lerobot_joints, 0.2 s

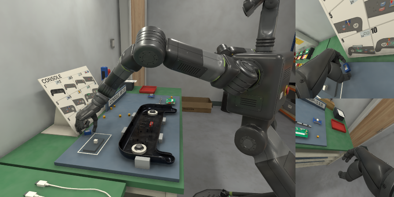R joints 114 79 -100 128 -110 72 -127, 420 -311 167, 1 0 -100, 100 0 1, 40, tips 15 19 124, 24 74 125, 6 74 125, -10 40 66, -22 39 59. L joints -52 129 15 81 78 -48 101, 514 568 33, 0 -1 -100, -41 -91 0, 26, tips 15 -18 125, 15 -75 125, 6 -43 75, -10 -40 66, -22 -39 60. Torso joints 274. Base. Camera -178 872 428, 67 -67 -32, -71 -71 1
{"right_j1.pos": 113.6, "right_j2.pos": 79.3, "right_j3.pos": -99.6, "right_j4.pos": 128.4, "right_j5.pos": -109.5, "right_j6.pos": 71.7, "right_j7.pos": -127.5, "right_grip.pos": 42, "right_thumb_x.pos": 15.3, "right_thumb_y.pos": 19.2, "right_thumb_z.pos": 124.4, "right_index_x.pos": 23.6, "right_index_y.pos": 74.5, "right_index_z.pos": 125.2, "right_middle_x.pos": 6.0, "right_middle_y.pos": 74.0, "right_middle_z.pos": 124.9, "right_ring_x.pos": -10.0, "right_ring_y.pos": 40.1, "right_ring_z.pos": 66.0, "right_little_x.pos": -21.6, "right_little_y.pos": 39.3, "right_little_z.pos": 59.2, "left_j1.pos": -52.4, "left_j2.pos": 129.1, "left_j3.pos": 15.0, "left_j4.pos": 80.6, "left_j5.pos": 77.6, "left_j6.pos": -48.0, "left_j7.pos": 100.8, "left_grip.pos": 27, "left_thumb_x.pos": 14.7, "left_thumb_y.pos": -18.2, "left_thumb_z.pos": 124.5, "left_index_x.pos": 15.2, "left_index_y.pos": -75.3, "left_index_z.pos": 125.4, "left_middle_x.pos": 6.2, "left_middle_y.pos": -43.5, "left_middle_z.pos": 74.6, "left_ring_x.pos": -9.9, "left_ring_y.pos": -40.0, "left_ring_z.pos": 65.9, "left_little_x.pos": -21.6, "left_little_y.pos": -39.2, "left_little_z.pos": 60.1, "t1.pos": 274.1, "forward.pos": 0.0, "left.pos": 0.0, "turn_left.pos": 0.0}

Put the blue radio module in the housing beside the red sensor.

{"right_j1.pos": 113.6, "right_j2.pos": 79.3, "right_j3.pos": -99.6, "right_j4.pos": 128.4, "right_j5.pos": -109.5, "right_j6.pos": 71.7, "right_j7.pos": -127.5, "right_grip.pos": 41, "right_thumb_x.pos": 15.3, "right_thumb_y.pos": 19.9, "right_thumb_z.pos": 124.3, "right_index_x.pos": 23.5, "right_index_y.pos": 74.6, "right_index_z.pos": 125.2, "right_middle_x.pos": 6.0, "right_middle_y.pos": 74.1, "right_middle_z.pos": 124.9, "right_ring_x.pos": -10.0, "right_ring_y.pos": 40.1, "right_ring_z.pos": 65.9, "right_little_x.pos": -21.0, "right_little_y.pos": 39.5, "right_little_z.pos": 58.4, "left_j1.pos": -52.5, "left_j2.pos": 129.1, "left_j3.pos": 15.0, "left_j4.pos": 80.4, "left_j5.pos": 77.7, "left_j6.pos": -48.0, "left_j7.pos": 100.7, "left_grip.pos": 19, "left_thumb_x.pos": 14.7, "left_thumb_y.pos": -24.2, "left_thumb_z.pos": 124.5, "left_index_x.pos": 15.2, "left_index_y.pos": -70.3, "left_index_z.pos": 125.4, "left_middle_x.pos": 6.2, "left_middle_y.pos": -43.5, "left_middle_z.pos": 74.8, "left_ring_x.pos": -9.8, "left_ring_y.pos": -40.2, "left_ring_z.pos": 66.1, "left_little_x.pos": -21.3, "left_little_y.pos": -39.1, "left_little_z.pos": 59.7, "t1.pos": 274.1, "forward.pos": 0.0, "left.pos": 0.1, "turn_left.pos": 0.0}
